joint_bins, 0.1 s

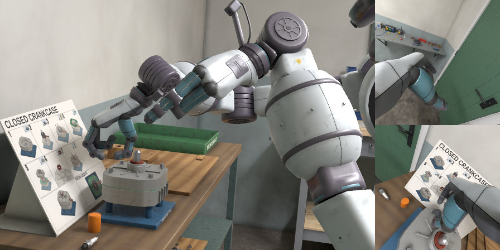R joints 102 17 -71 95 45 -84 56, 787 131 1014, 0 0 -100, 97 26 0, 9, tips 24 37 133, 26 80 136, 9 55 92. L joints 36 56 33 139 26 -115 109, 532 589 1231, 79 5 -61, 9 -100 4, 68, tips 21 2 153, 21 -118 155, 9 -54 93. Torso joints 439. Base. Camera 272 1553 1380, 21 -96 -17, -97 -23 7

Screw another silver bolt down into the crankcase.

128 128 128 128 128 128 128 19 128 128 128 128 128 128 128 128 128 128 128 128 128 128 128 128 145 128 128 128 128 128 128 128 128 128 128 128 128 128
